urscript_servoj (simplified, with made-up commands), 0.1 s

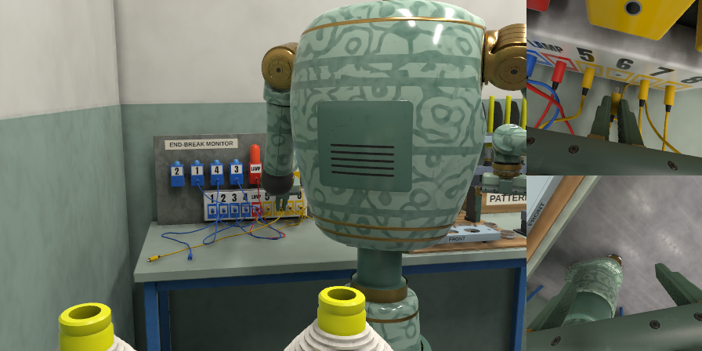R joints 36 50 -57 115 89 -110 90, 363 -242 133, 0 0 -100, 0 -100 0, 110. L joints 15 12 18 83 23 -82 40, 490 469 72, 41 28 -87, 56 -83 0, 11. Torso joints 414. Base. Camera -1039 -239 470, 88 45 -17, 45 -89 -1
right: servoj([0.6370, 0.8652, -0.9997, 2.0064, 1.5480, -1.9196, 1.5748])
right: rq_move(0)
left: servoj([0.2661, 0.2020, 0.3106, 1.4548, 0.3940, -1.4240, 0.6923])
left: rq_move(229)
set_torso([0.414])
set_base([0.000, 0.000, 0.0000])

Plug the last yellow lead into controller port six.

right: servoj([0.6377, 0.8640, -0.9998, 2.0046, 1.5484, -1.9199, 1.5742])
left: servoj([0.2975, 0.2085, 0.3087, 1.4118, 0.3862, -1.4346, 0.6974])
left: rq_move(255)
set_base([0.000, 0.000, -0.0003])
